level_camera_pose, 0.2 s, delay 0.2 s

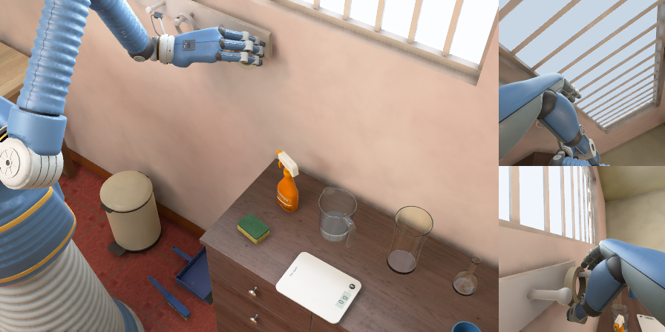R -50 1114 1498, 74 58 34, 67 -59 -46, 124, tips 27 0 198, 37 150 200, 7 151 200, -22 151 194. L -467 812 1583, 81 2 -59, -59 0 -81, 154, tips 26 17 196, 37 -167 198, 7 -168 200, -22 -169 194. Camera 1595, -2 74 67, 100 2 0
R488779624574558534567441454124t500500500i500500500m500500500r500500500 L383703646581502441441500419154t500500500i500500500m500500500r500500500

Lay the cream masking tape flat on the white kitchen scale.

R488778625574558534567441454125t500499500m500501500 L383703645581502441441500419154
